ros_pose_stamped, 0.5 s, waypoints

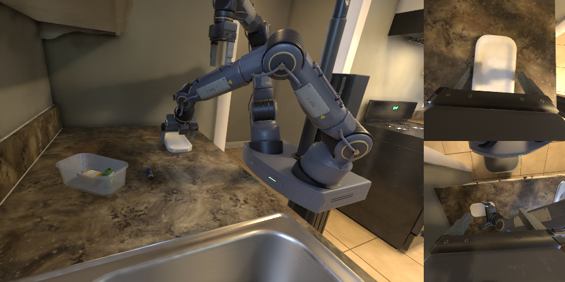R 359 -119 333, 0 0 -100, 0 100 0, 110. L 480 -198 30, 0 -53 -85, -100 0 0, 110. Camera 689 566 307, -41 -85 -33, -91 40 9
right_pose: {position: {x: 0.3587, y: -0.1188, z: 0.3333}, orientation: {x: 0.000, y: -1.000, z: 0.000, w: 0.001}}
right_gripper: {position: 0.1100}
left_pose: {position: {x: 0.4802, y: -0.1983, z: 0.0301}, orientation: {x: 0.680, y: -0.680, z: 0.194, w: 0.194}}
left_gripper: {position: 0.1100}

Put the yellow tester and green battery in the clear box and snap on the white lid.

right_pose: {position: {x: 0.3585, y: -0.1188, z: 0.3335}, orientation: {x: 0.000, y: -1.000, z: 0.000, w: 0.000}}
left_pose: {position: {x: 0.4805, y: -0.2061, z: 0.0184}, orientation: {x: 0.680, y: -0.680, z: 0.196, w: 0.194}}
